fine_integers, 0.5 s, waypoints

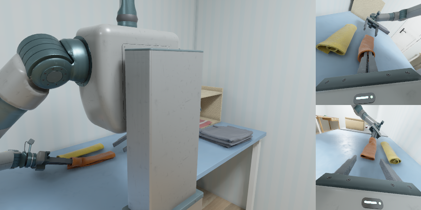R 491 -264 39, 0 96 -27, 100 0 0, 92. L 511 18 36, -18 -93 -31, -79 -5 61, 5. Base. Camera -522 437 563, 69 -69 -22, -71 -71 1
49061,-26404,3921,-14091,-14107,-10637,9173,51134,1838,3554,16437,-9742,4668,485,0,0,0

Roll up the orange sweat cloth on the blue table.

48842,-25901,4089,-14088,-14310,-10839,9173,51269,1841,3621,16779,-9300,4061,463,34,-61,-4
